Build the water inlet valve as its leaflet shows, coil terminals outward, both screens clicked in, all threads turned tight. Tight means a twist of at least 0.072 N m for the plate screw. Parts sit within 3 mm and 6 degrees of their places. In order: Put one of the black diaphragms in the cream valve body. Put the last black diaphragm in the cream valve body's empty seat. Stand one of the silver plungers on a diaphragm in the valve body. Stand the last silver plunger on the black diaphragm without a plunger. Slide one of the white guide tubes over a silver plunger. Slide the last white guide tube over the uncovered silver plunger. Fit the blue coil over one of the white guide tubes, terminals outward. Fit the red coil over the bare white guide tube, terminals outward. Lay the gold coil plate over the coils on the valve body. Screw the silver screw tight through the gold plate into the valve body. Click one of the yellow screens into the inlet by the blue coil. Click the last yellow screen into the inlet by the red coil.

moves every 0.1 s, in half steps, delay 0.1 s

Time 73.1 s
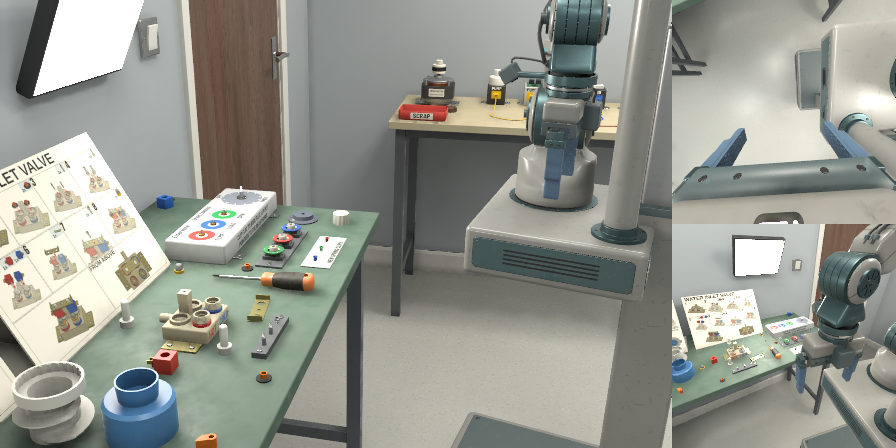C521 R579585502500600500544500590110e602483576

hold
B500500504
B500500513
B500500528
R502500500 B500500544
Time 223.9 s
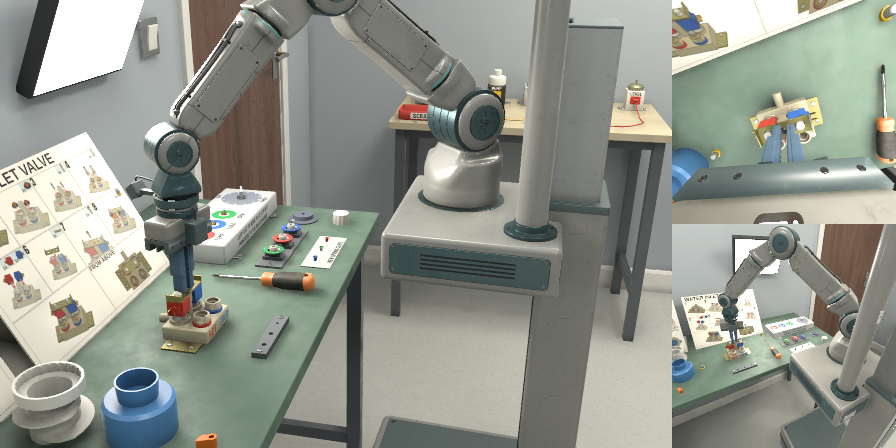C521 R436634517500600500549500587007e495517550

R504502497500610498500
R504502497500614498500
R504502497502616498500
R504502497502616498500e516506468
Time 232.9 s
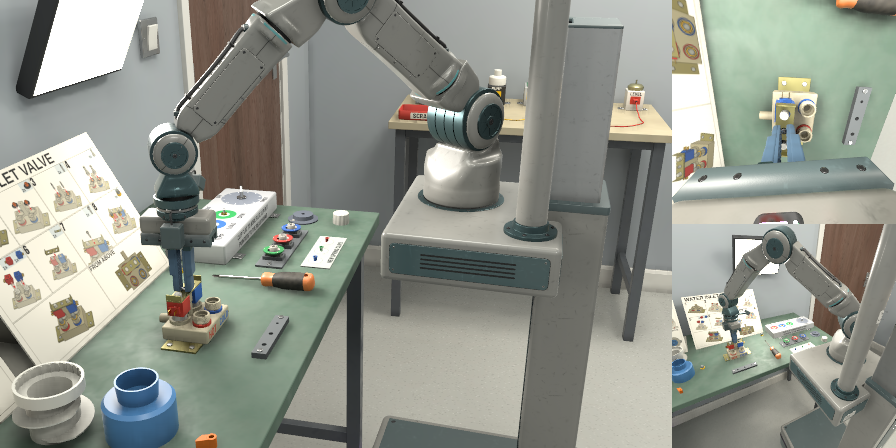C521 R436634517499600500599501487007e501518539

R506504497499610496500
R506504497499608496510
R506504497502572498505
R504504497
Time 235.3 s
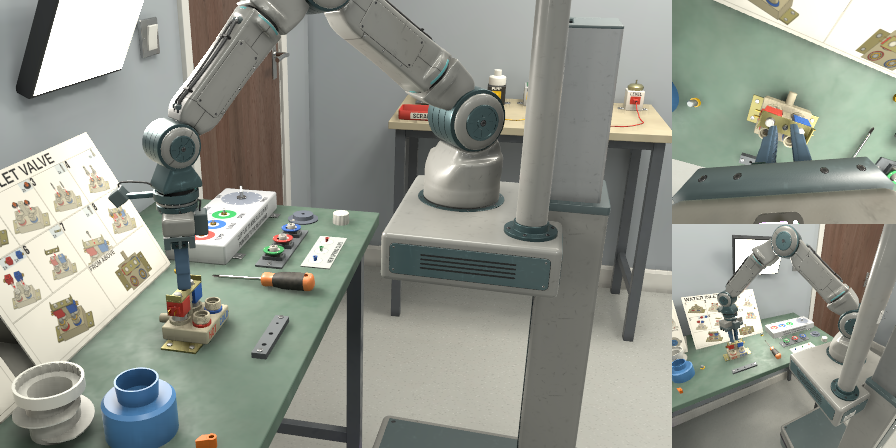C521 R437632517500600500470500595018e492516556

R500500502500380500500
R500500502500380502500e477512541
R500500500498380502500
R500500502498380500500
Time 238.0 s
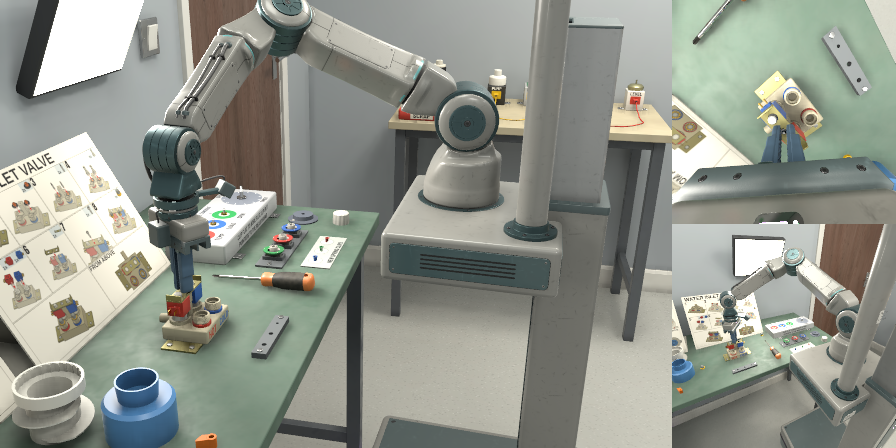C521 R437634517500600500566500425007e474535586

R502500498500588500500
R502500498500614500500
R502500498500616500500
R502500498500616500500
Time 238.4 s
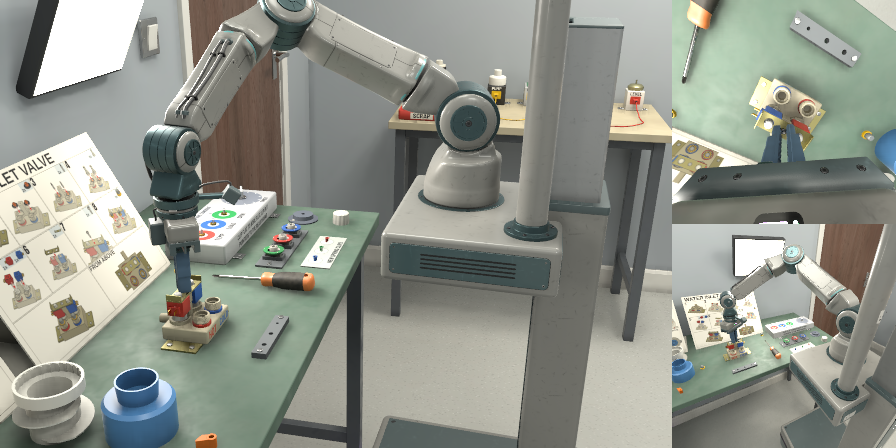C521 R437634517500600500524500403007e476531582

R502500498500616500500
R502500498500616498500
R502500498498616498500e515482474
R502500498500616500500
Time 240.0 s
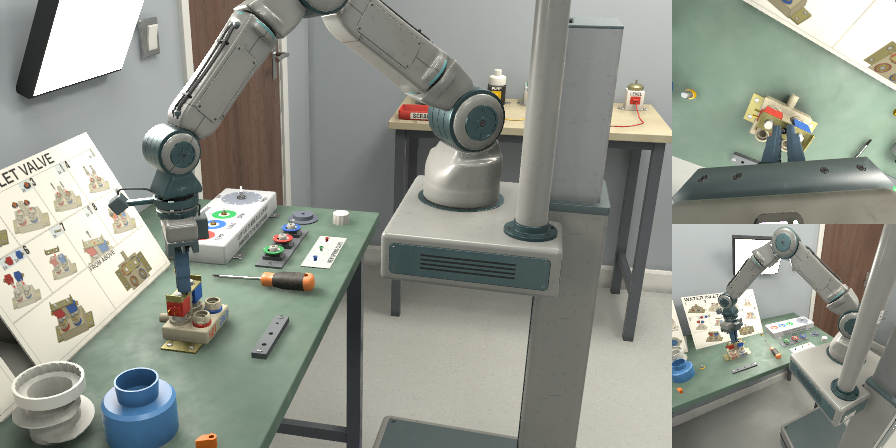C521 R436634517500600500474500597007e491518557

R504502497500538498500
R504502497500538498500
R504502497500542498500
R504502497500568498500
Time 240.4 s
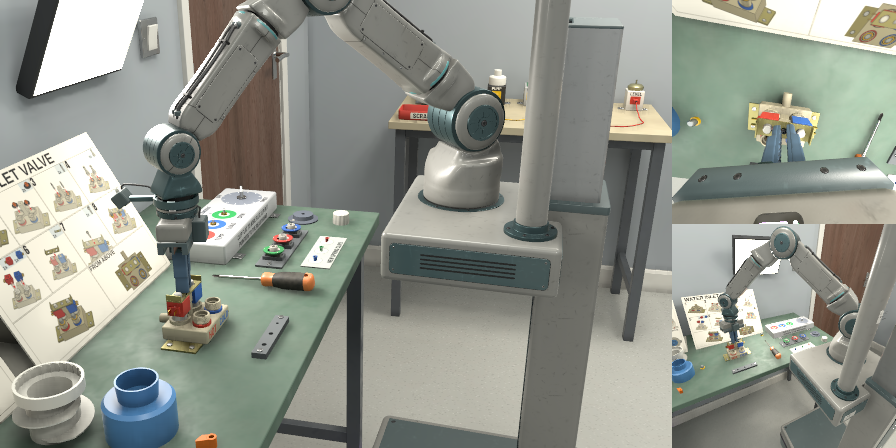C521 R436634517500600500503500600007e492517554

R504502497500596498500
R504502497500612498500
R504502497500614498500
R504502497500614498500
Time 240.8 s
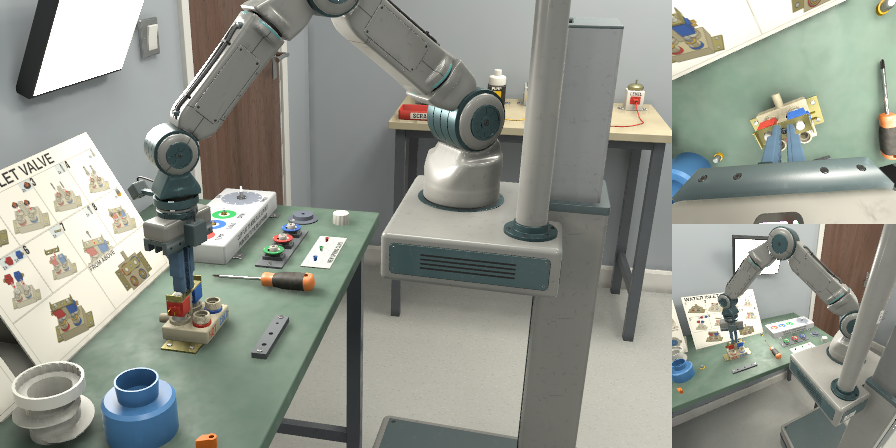C521 R436634517500600500558501582007e495517549

R506502497500616498500
R506502497502616498500e516506468
R506502497502616498500
R506502497500616498500
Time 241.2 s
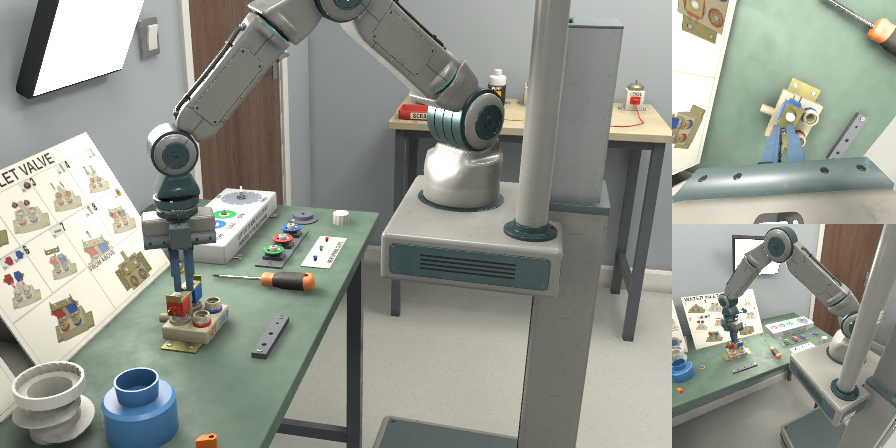C521 R436634518499600500599501516007e499517542

R506502497500616498500
R504504497500614498500
R504504497500608498500
R504504497500572498500
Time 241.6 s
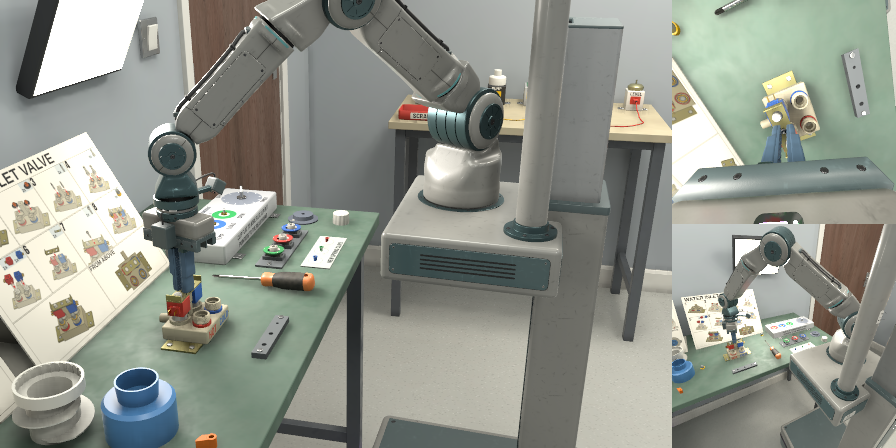C521 R436634518499600500581500441007e503519535

hold
R500500500500498500500
R500500500500494500500
hold
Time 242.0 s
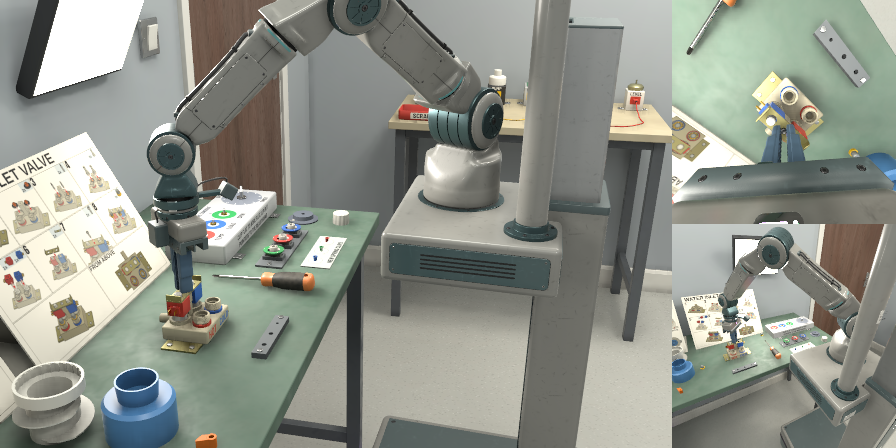C521 R436634518499600500559500419007e504520532

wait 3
R500500500500502500500
R500500500500504500500
hold
hold
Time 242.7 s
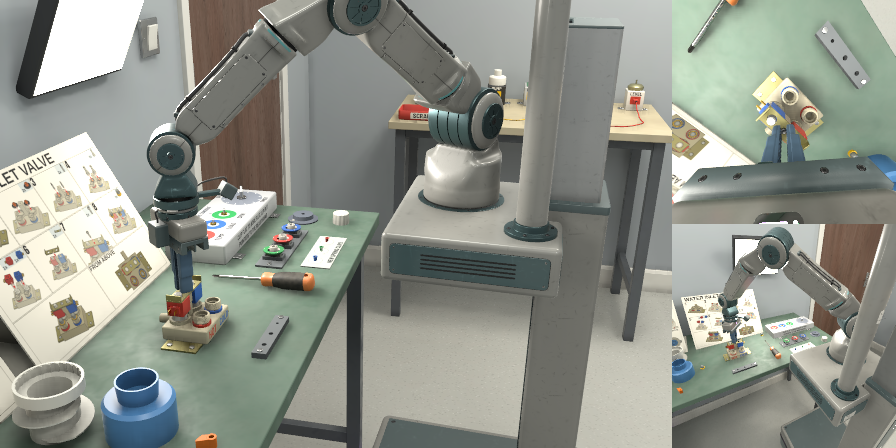C521 R436634518499600500559501420007e504520532

hold
hold
R500500500500502500510
R500500500500502500505
hold
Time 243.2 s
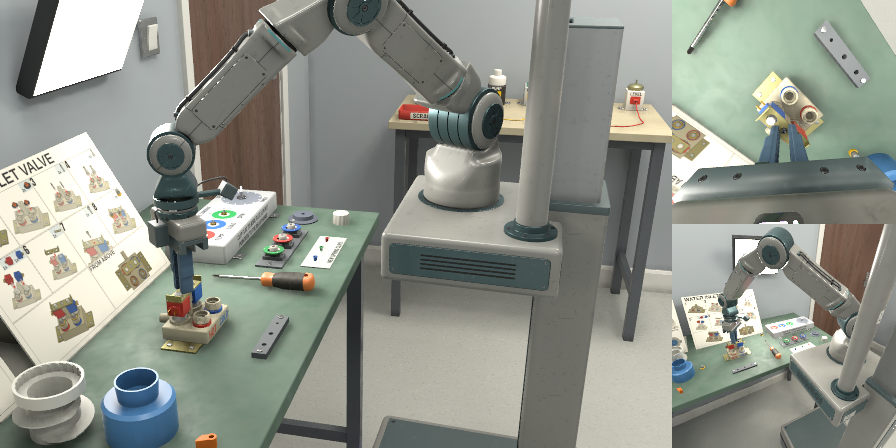C521 R436634517499600500558501419017e504520532

hold
R502494500498492500500
R502488500498476498500
R502484500500450498506
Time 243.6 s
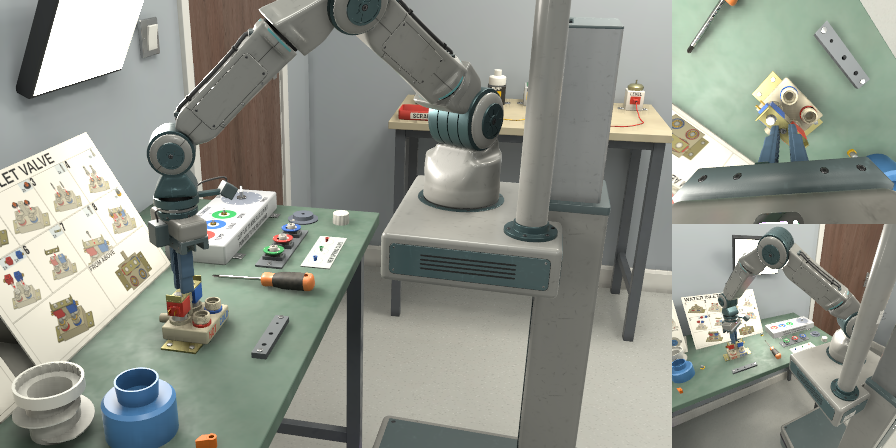C521 R436633517499600499561500421012e504520532

R502490500500420500500
R502496500500400502500
R500500502500394502500
R500500500500392500500
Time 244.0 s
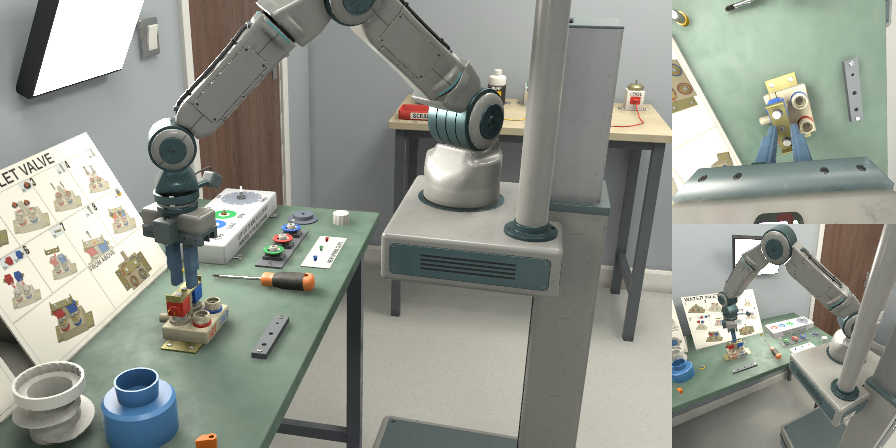C521 R437632517500600500594500466018e503517537

R500498500498392500500
R500498500498392500500
R500498500498392500500
R500500500500392500500
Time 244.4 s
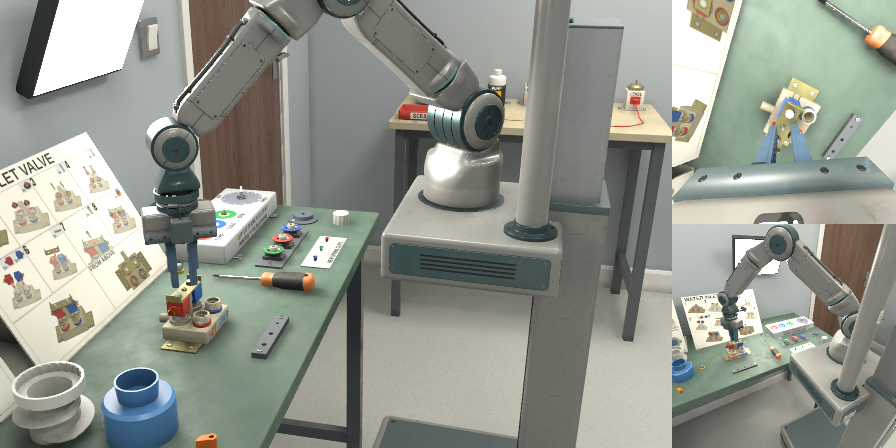C521 R437632517500600500592500539018e499516544

R500500500500392500500
R500500502500392502500
R500500500498392502500
R500500500500392500500
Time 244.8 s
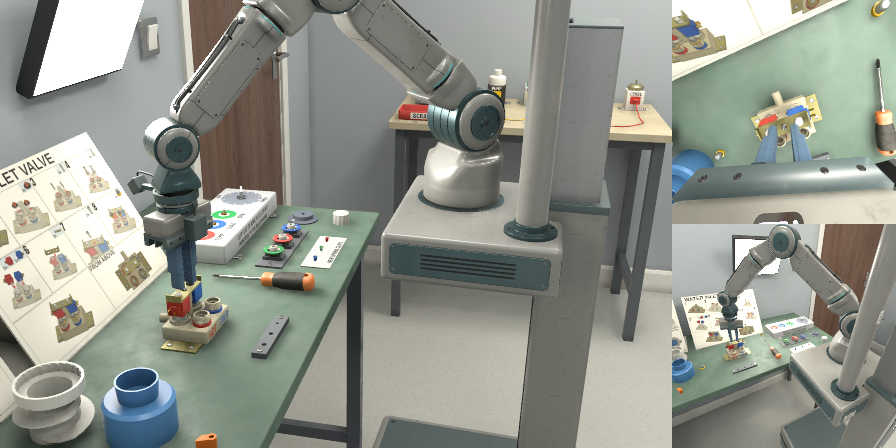C521 R437632517500600500541500591018e496516550

R500500500500392500500
R500500500500392500500
R500500502500392500500
R500504502500416500500
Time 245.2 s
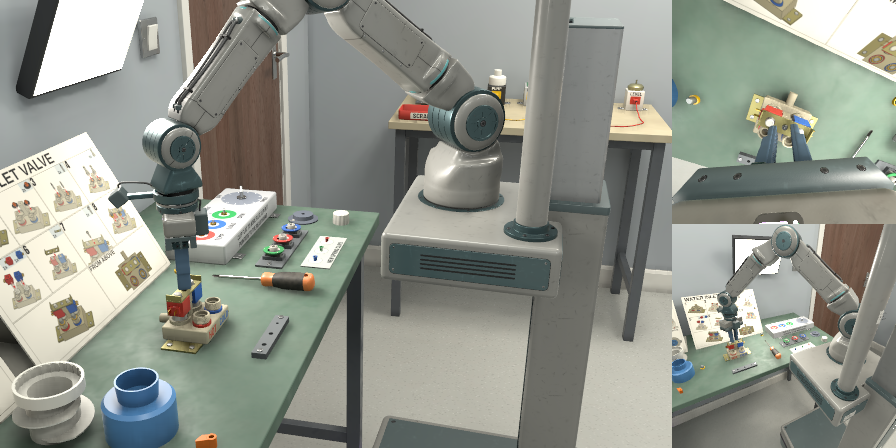C521 R437632517500600500468500595018e492516556

R500514500500454500500
R500516500
R500510500
hold
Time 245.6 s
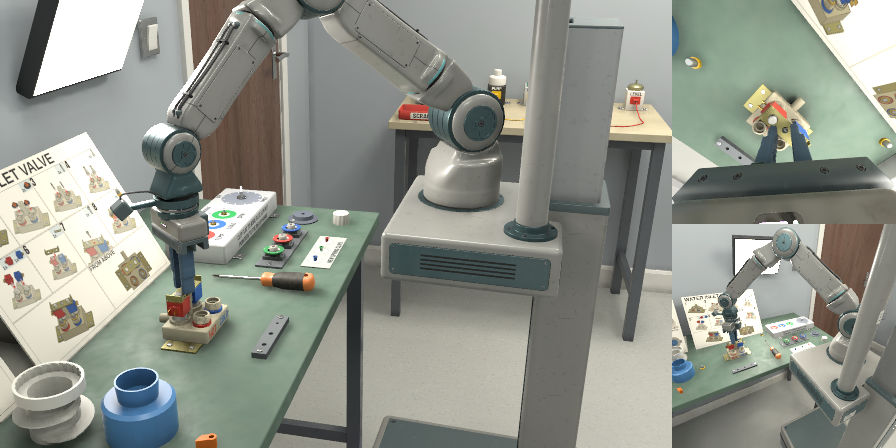C521 R436634517500600500441500581018e489518559

hold
R500500500500502500482
hold
hold
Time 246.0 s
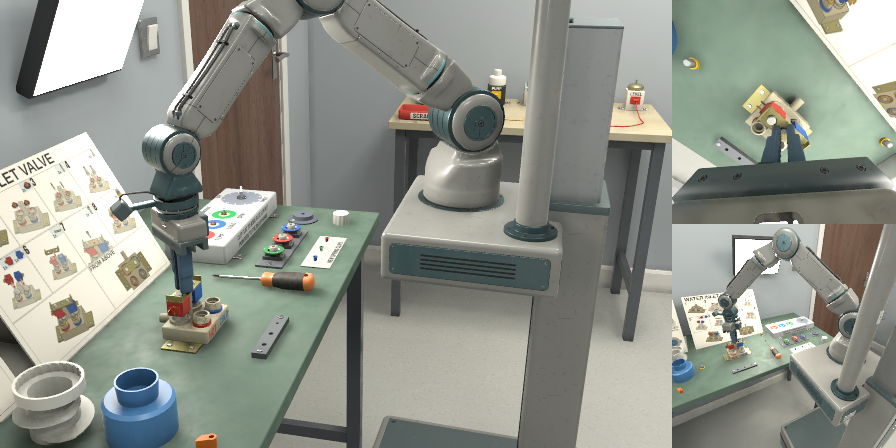C521 R436634518500600500442500581008e489518559

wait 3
R502500498500542500500
R502500498500586500500
R502500498500612500500
R500500500500470500500
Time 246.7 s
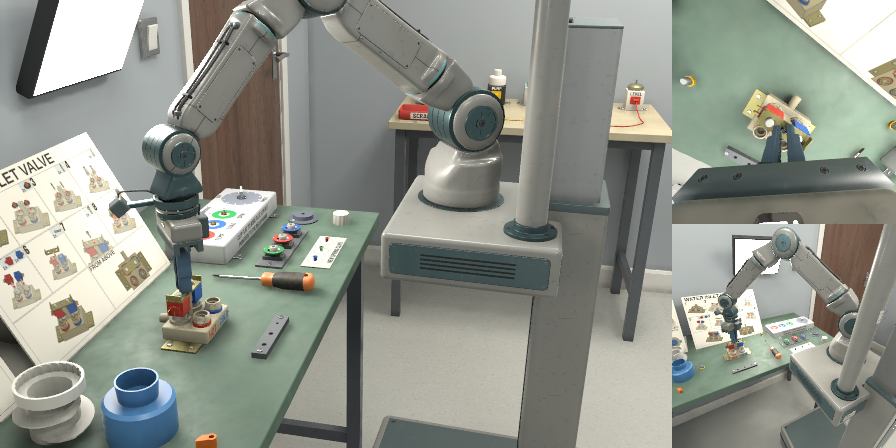C521 R436634517500600500466500594007e491518557

hold
hold
hold
hold
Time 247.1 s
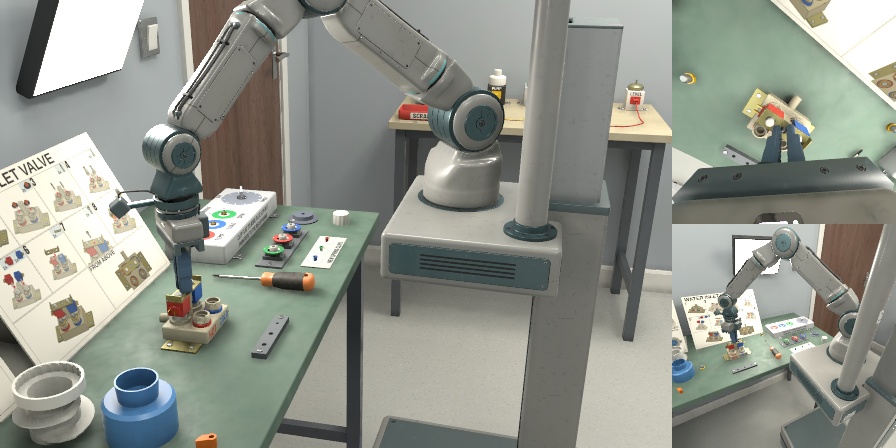C521 R436634518500600500454500589007e490518557

R500500498500544500500
R502500498500588500500
R502500498500612500500
R502500500500614500500
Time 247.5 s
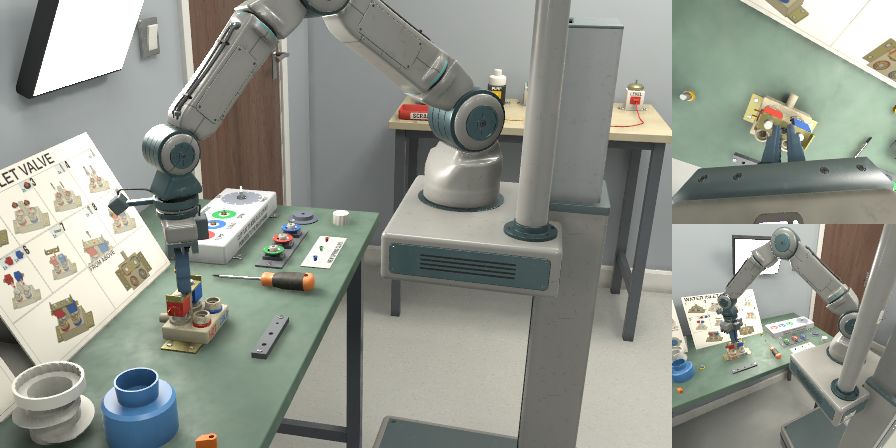C521 R436634517500600501480499598007e491518555

R502500500500614500500
R500500500500612500500
R500502500500594500500
R500502500500576500500
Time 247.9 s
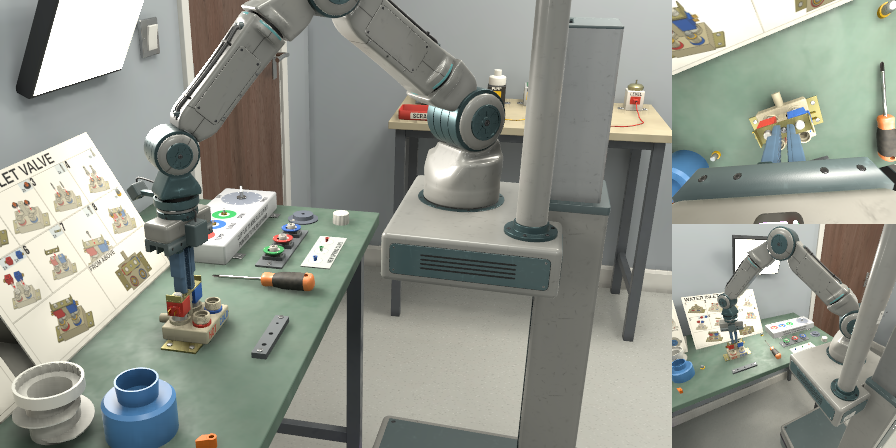C521 R437634517500600500555500584008e495517548

R500502500500554500500
R500502500500540500500
R500502502500528500500
R500502502500520500500
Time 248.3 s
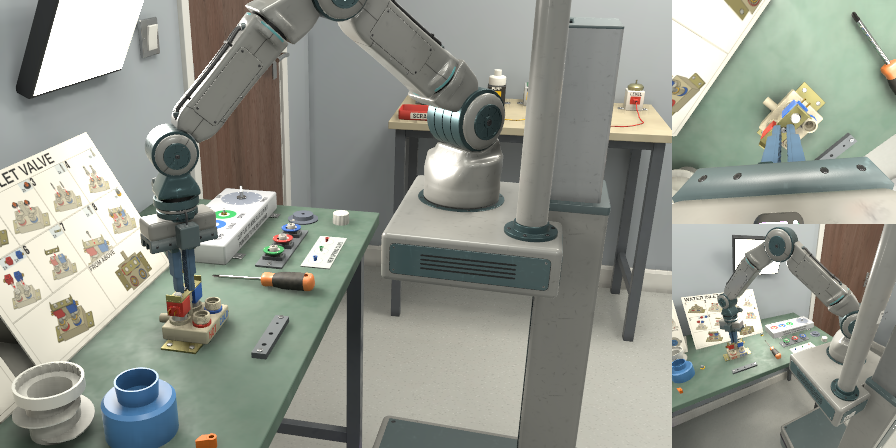C521 R436634517500600500584500554007e498517544

R500502502500512500500
hold
hold
R502502502500500500510
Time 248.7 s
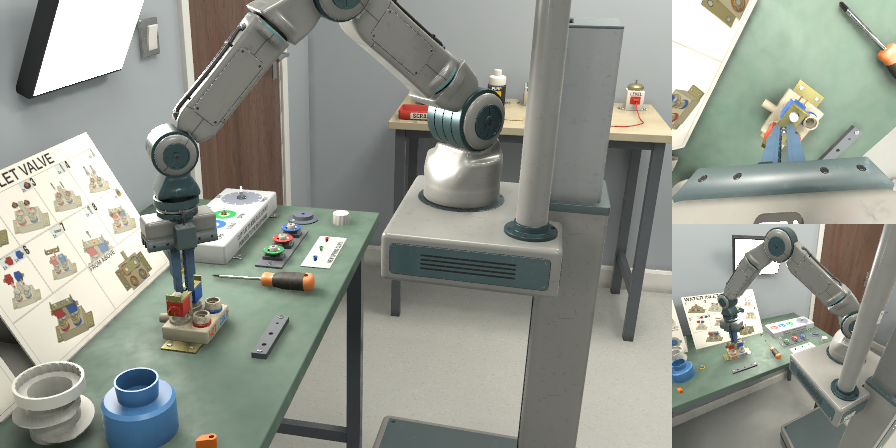C521 R436634517500600500589500545007e498517543

R502502502500500500506
R500500500
hold
hold
hold
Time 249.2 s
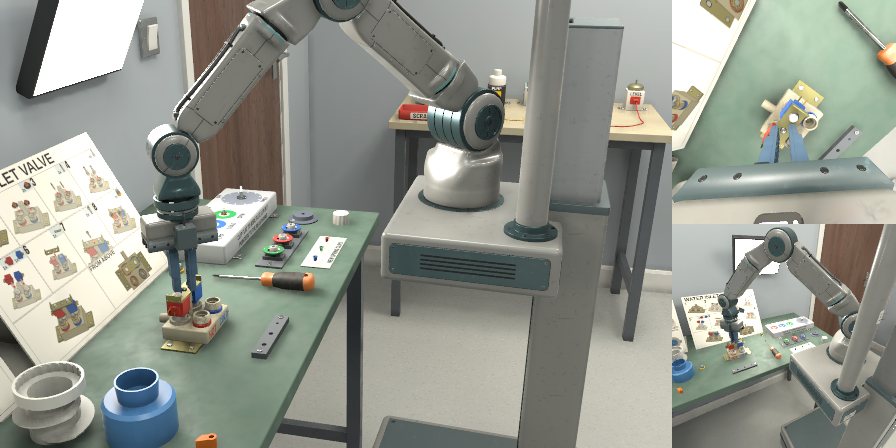C521 R436634517500600500589500545013e498517543

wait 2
R500482502500496500500
R499464508500492500500
R492458531500484500500
R484468561500476500500
R474482588500468500500
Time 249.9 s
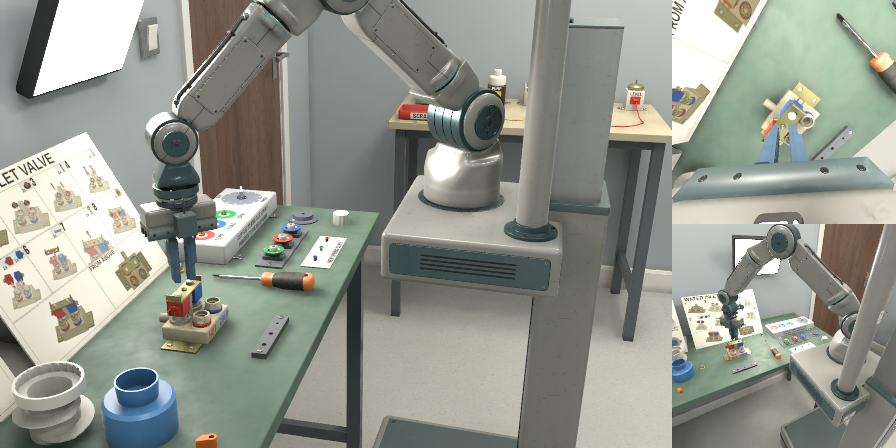C521 R436629519500600500587500550013e499514546

R472498603500462500519
R469510611500458500500
R469520611500456498500
R469526611500454500500
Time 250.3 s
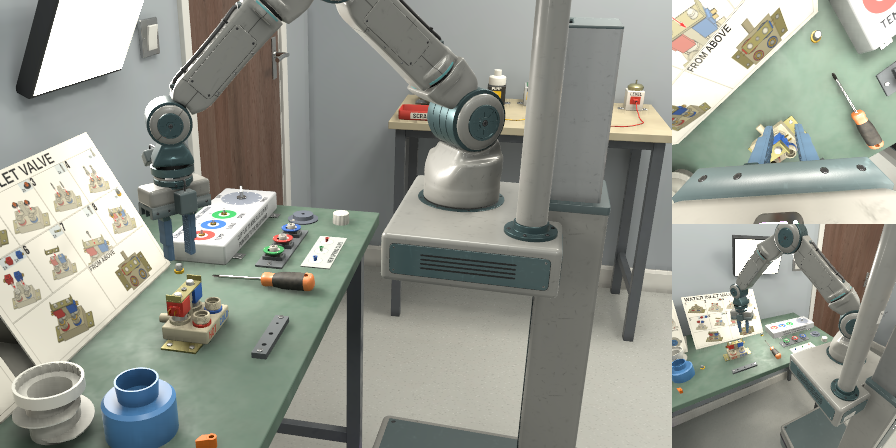C521 R431627539500600500572500570032e496512558

R470532607500454500500
R472536603500456500500
R473540595500458500500
R478540576500462500500
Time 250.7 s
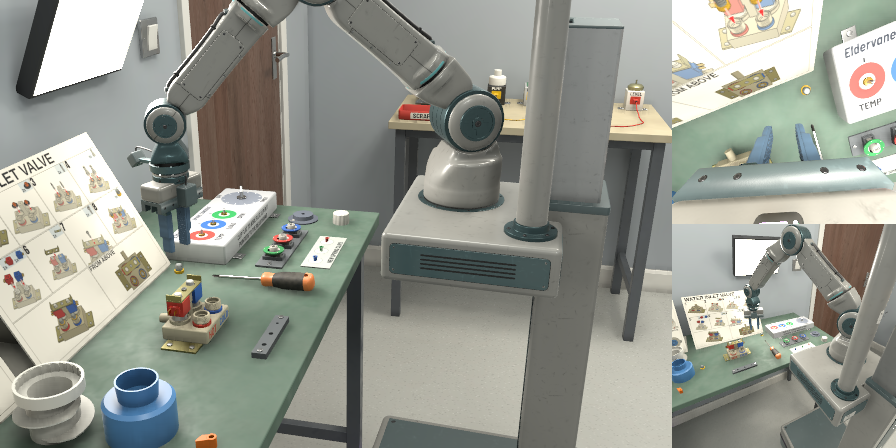C521 R425634560500600500546500589032e489515571

R484538557500468500500
R490532532500478500500
R496528517500486500500
hold
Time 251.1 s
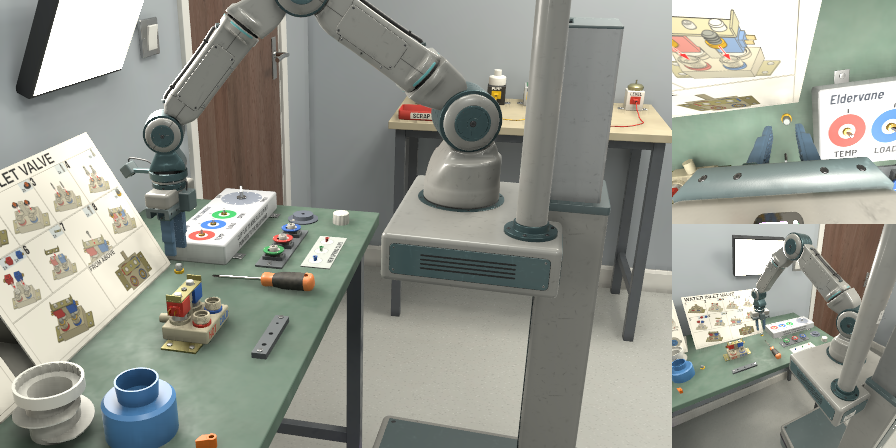C521 R422641573501600500525500597032e484520580

R502506500
hold
hold
hold
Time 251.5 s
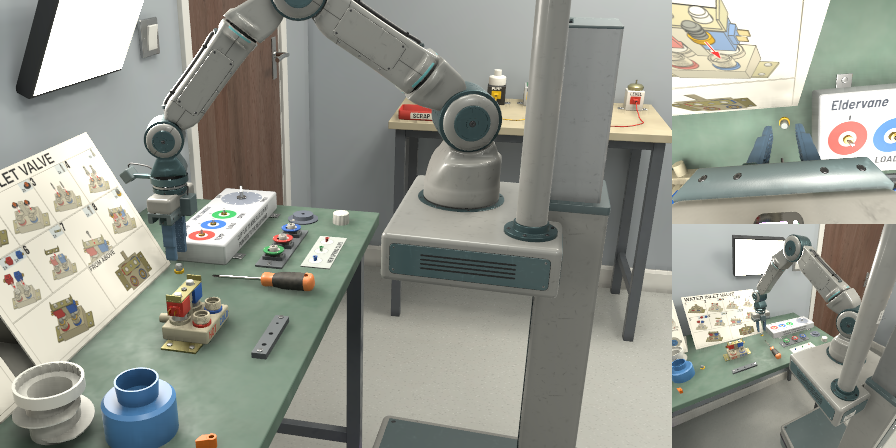C521 R422643573501600500523500597032e483521581

R502510500500500502491
R504522499
R504530501500500500500
R502528502
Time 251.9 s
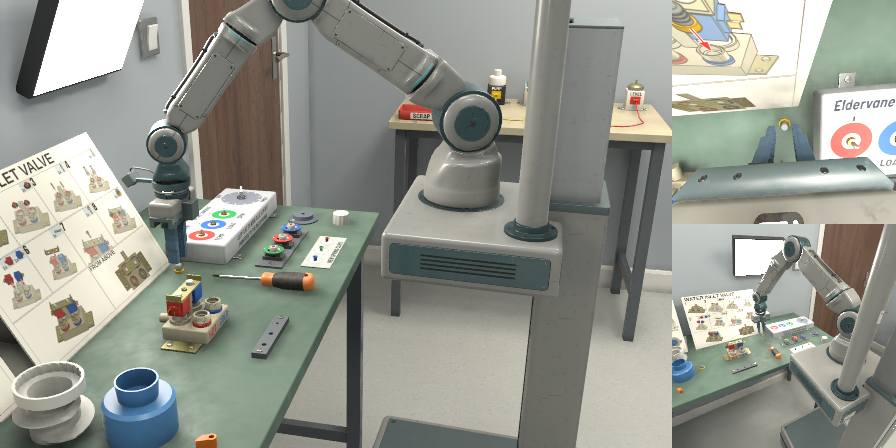C521 R422646573500600500523500597023e482522580

R500522502
R500516500
hold
hold
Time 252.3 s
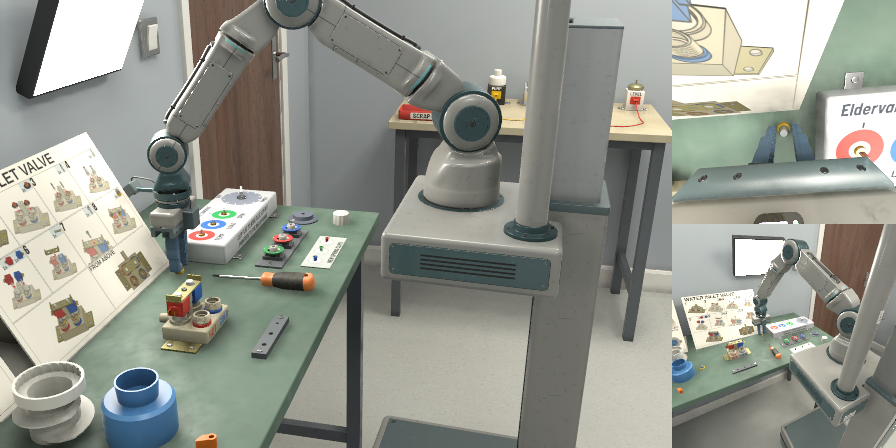C521 R422650573500600500523500597023e480525580

hold
R500500500500500500477
hold
hold
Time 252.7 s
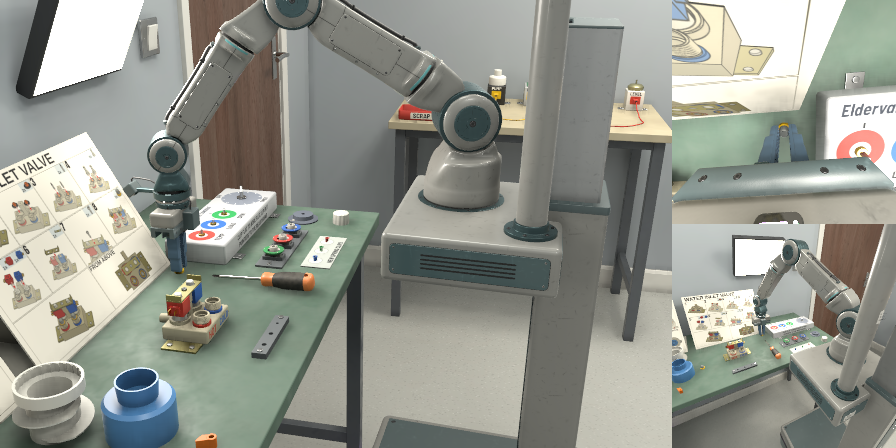C521 R422650573500600500523500597013e480525580

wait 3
R500480500
R502460498
R509442481
R521436461
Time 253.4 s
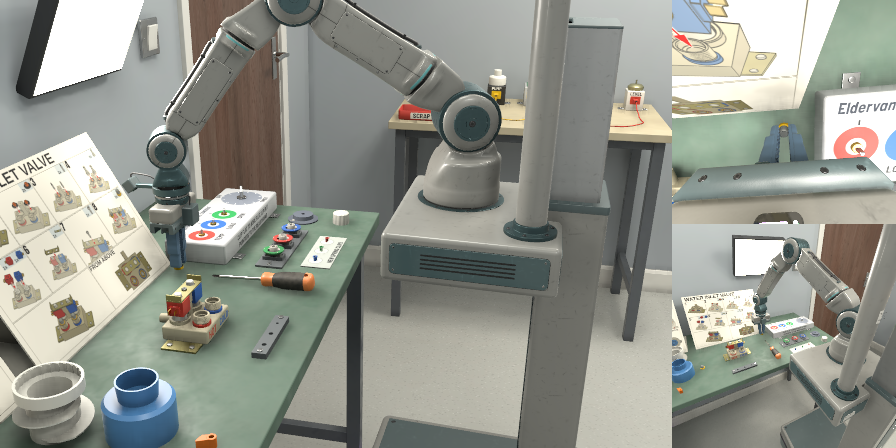C521 R422647573500600500523500597012e482523580

R530430437
R540430422
R544434409
R545440405
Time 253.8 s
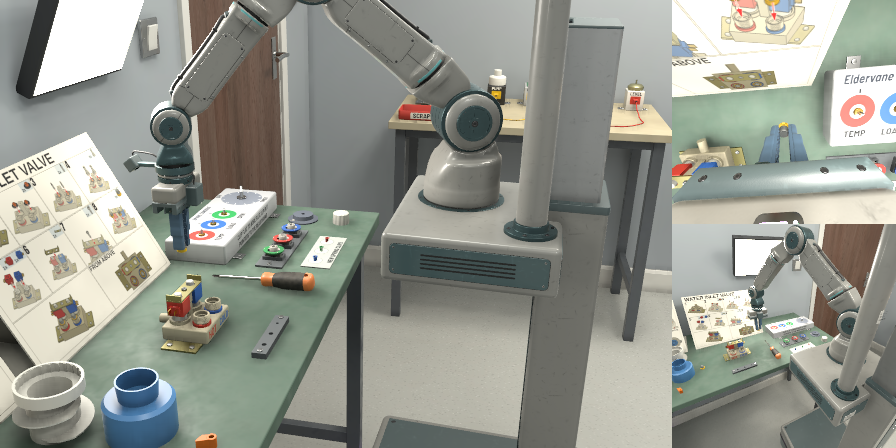C521 R427633562500600500523500597012e490513575

R547450403
R549458400
R552472396
R550490396
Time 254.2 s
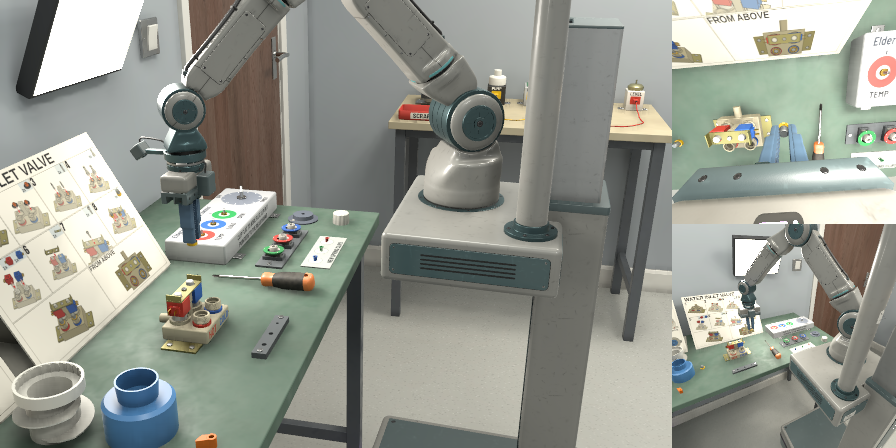C521 R437623542500600500523500597012e499506566

R544520409500502500500
R535546429
R522564457
R511566478
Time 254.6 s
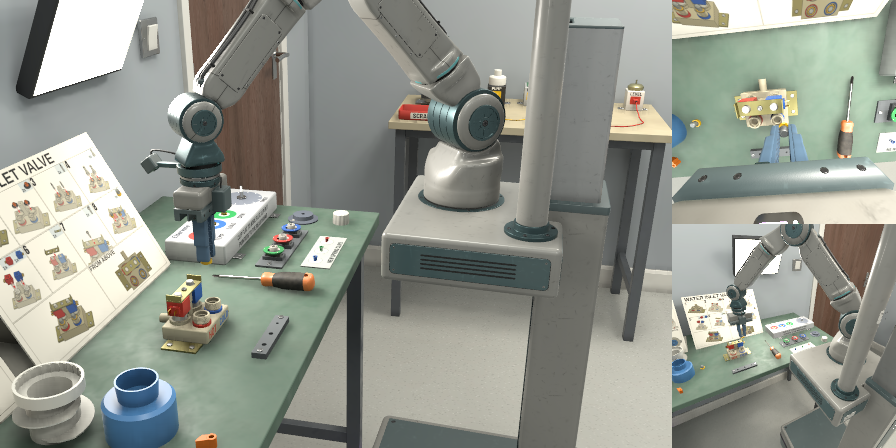C521 R445625524500600500524500597012e502507556

R503554494
R500536498500500500500
R500516500
hold
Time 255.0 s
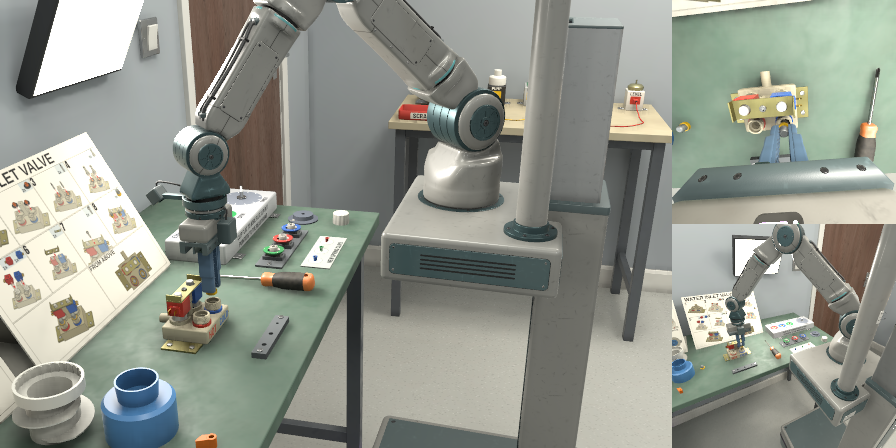C521 R447636521500600500524500597012e498512552

hold
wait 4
R500502500
R502504500
R502508500
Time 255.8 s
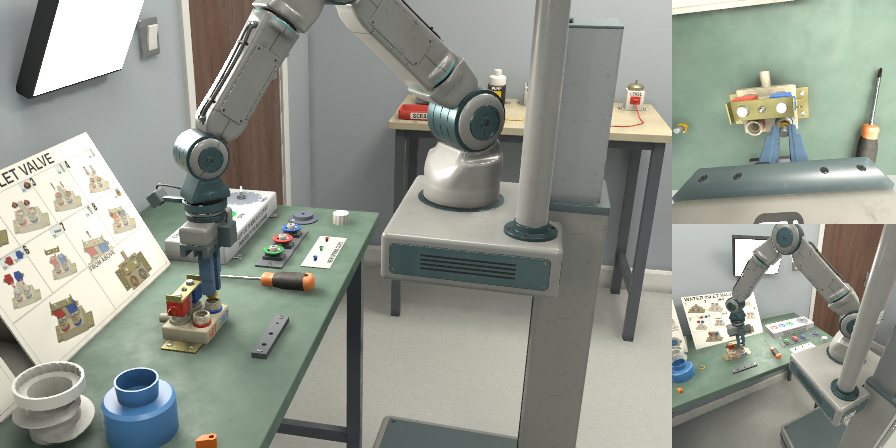C521 R447637521500600500524500597012e498513552

R502510500
R500512500
R500512502
R500514502
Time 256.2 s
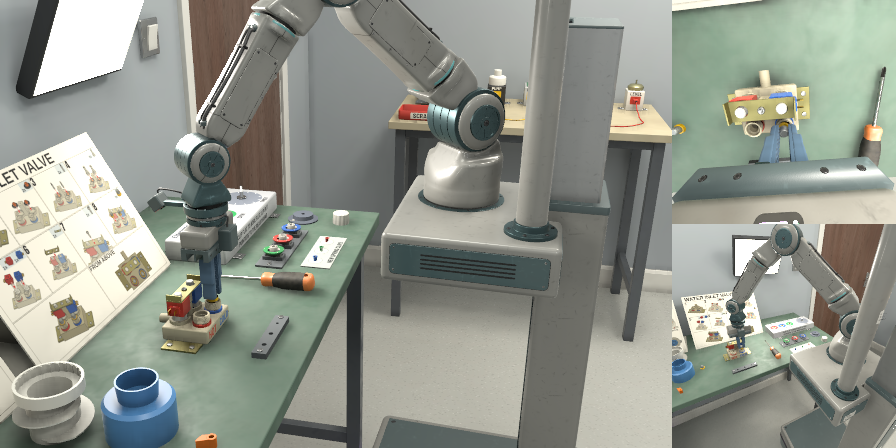C521 R447639521500600500524500597012e497514551

R500514500
R500514500
R500518500
R500524500
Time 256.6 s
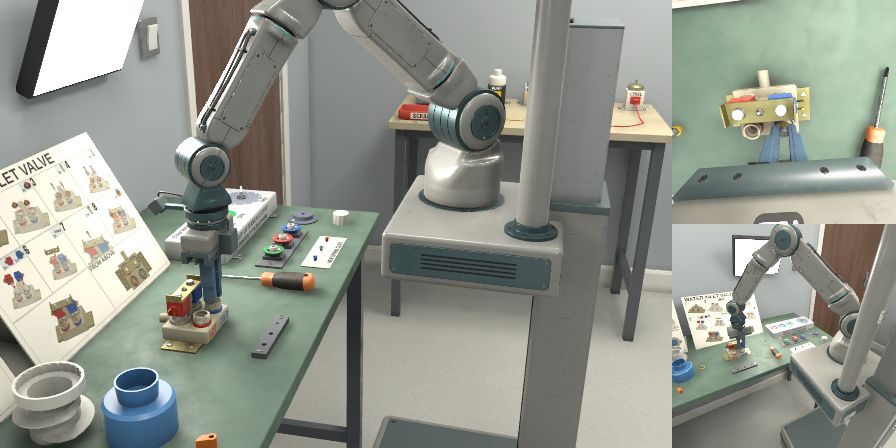C521 R447640521500600500524500597012e496514551

R500526500
hold
R500520500
R500514500
